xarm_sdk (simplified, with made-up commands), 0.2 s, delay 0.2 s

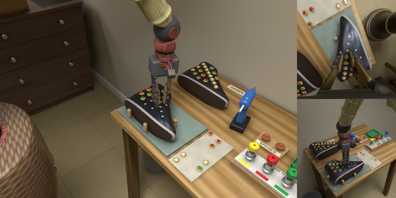R 615 36 108, -3 3 -100, -97 22 3, 23. Camera 226 -577 694, 38 68 -63, 88 -48 0
arm.set_servo_cartesian([614.6, 36.2, 108.2, 178.1, 1.1, -102.9])
arm.set_gripper_position(150)

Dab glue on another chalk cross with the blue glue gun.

arm.set_servo_cartesian([616.3, 35.5, 123.3, 178.0, 0.8, -102.7])
